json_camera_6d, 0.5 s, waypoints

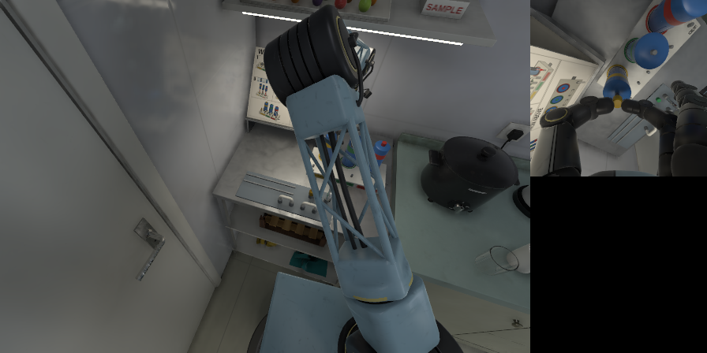R 281 -191 960, 0 60 80, 26 77 -58, 10, tips 0 -19 158, 30 95 176, 0 14 160, -30 95 176. Base. Camera 1674, 0 -59 -81
{"arm": {"position": [0.281, -0.191, 0.960], "rotation": [0.965, -0.211, 0.152, 0.260, 0.773, -0.578], "gripper": 0.010, "thumb": [0.000, -0.019, 0.158], "index": [0.030, 0.095, 0.176], "middle": [0.000, 0.014, 0.160], "ring": [-0.030, 0.095, 0.176]}, "base": [0.000, 0.000, 0.000]}

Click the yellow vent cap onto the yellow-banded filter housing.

{"arm": {"position": [0.282, -0.186, 0.969], "rotation": [0.965, -0.234, 0.119, 0.260, 0.777, -0.574], "gripper": 0.000, "thumb": [0.000, -0.013, 0.155], "index": [0.030, 0.094, 0.176], "middle": [0.000, 0.006, 0.156], "ring": [-0.030, 0.095, 0.176]}, "base": [0.000, 0.000, 0.000]}
